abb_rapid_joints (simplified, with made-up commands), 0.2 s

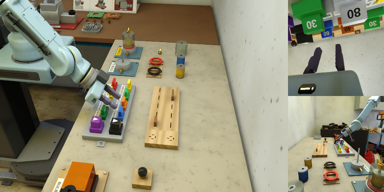R joints 74 47 39 118 -39 -19 -4, 525 -313 95, 77 1 -63, -1 100 0, 39. Torso joints 506. Camera 709 -975 620, -11 79 -61, 99 14 0
MoveAbsJ [73.9,47.3,39.1,118.4,-39.0,-18.9,-3.6], v10, fine, tool0;
g_MoveTo 38.7;
Set_torso [505.7];

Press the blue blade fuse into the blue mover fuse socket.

MoveAbsJ [81.6,43.7,46.9,120.6,-44.4,-13.3,-1.1], v300, fine, tool0;
